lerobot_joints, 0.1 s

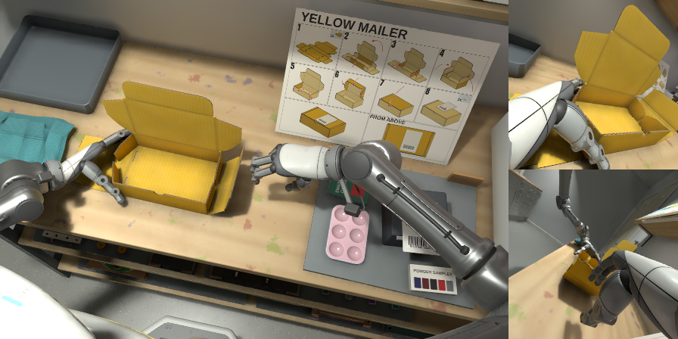R joints 31 64 -46 118 111 -43 -56, 494 -163 111, 2 38 -93, 4 93 38, 57, tips 12 8 134, 26 82 136, 7 82 136, -11 43 71. L joints -1 47 -35 117 58 -20 47, 486 158 31, -2 -87 -50, -100 3 0, 104, tips 8 14 131, 28 -155 105, 6 -148 125, -19 -157 105. Torso joints 804. Base. Camera 101 -188 969, 43 7 -90, 20 -98 2
{"right_j1.pos": 31.0, "right_j2.pos": 64.0, "right_j3.pos": -46.1, "right_j4.pos": 117.9, "right_j5.pos": 110.7, "right_j6.pos": -42.9, "right_j7.pos": -56.1, "right_grip.pos": 55, "right_thumb_x.pos": 11.6, "right_thumb_y.pos": 8.4, "right_thumb_z.pos": 134.2, "right_index_x.pos": 25.7, "right_index_y.pos": 82.2, "right_index_z.pos": 135.6, "right_middle_x.pos": 6.6, "right_middle_y.pos": 81.8, "right_middle_z.pos": 135.6, "right_ring_x.pos": -10.6, "right_ring_y.pos": 43.3, "right_ring_z.pos": 71.4, "left_j1.pos": -1.4, "left_j2.pos": 47.2, "left_j3.pos": -34.9, "left_j4.pos": 116.8, "left_j5.pos": 58.1, "left_j6.pos": -20.1, "left_j7.pos": 46.9, "left_grip.pos": 100, "left_thumb_x.pos": 8.2, "left_thumb_y.pos": 14.3, "left_thumb_z.pos": 131.2, "left_index_x.pos": 28.4, "left_index_y.pos": -154.6, "left_index_z.pos": 104.7, "left_middle_x.pos": 6.2, "left_middle_y.pos": -147.9, "left_middle_z.pos": 124.6, "left_ring_x.pos": -19.0, "left_ring_y.pos": -156.7, "left_ring_z.pos": 104.9, "t1.pos": 803.7, "forward.pos": 0.0, "left.pos": 0.0, "turn_left.pos": 0.0}

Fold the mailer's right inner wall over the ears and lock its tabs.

{"right_j1.pos": 31.2, "right_j2.pos": 64.1, "right_j3.pos": -46.4, "right_j4.pos": 118.0, "right_j5.pos": 110.4, "right_j6.pos": -42.9, "right_j7.pos": -55.7, "right_grip.pos": 47, "right_thumb_x.pos": 13.7, "right_thumb_y.pos": 18.4, "right_thumb_z.pos": 134.2, "right_index_x.pos": 26.0, "right_index_y.pos": 81.9, "right_index_z.pos": 135.6, "right_middle_x.pos": 7.3, "right_middle_y.pos": 82.3, "right_middle_z.pos": 135.1, "right_ring_x.pos": -10.6, "right_ring_y.pos": 42.7, "right_ring_z.pos": 71.5, "left_j1.pos": -1.4, "left_j2.pos": 47.1, "left_j3.pos": -34.9, "left_j4.pos": 116.8, "left_j5.pos": 58.0, "left_j6.pos": -20.1, "left_j7.pos": 46.9, "left_grip.pos": 100, "left_thumb_x.pos": 8.4, "left_thumb_y.pos": 8.8, "left_thumb_z.pos": 133.0, "left_index_x.pos": 28.3, "left_index_y.pos": -154.5, "left_index_z.pos": 104.8, "left_middle_x.pos": 6.2, "left_middle_y.pos": -143.5, "left_middle_z.pos": 128.2, "left_ring_x.pos": -19.5, "left_ring_y.pos": -156.6, "left_ring_z.pos": 105.7, "t1.pos": 803.6, "forward.pos": 0.0, "left.pos": 0.0, "turn_left.pos": 0.0}
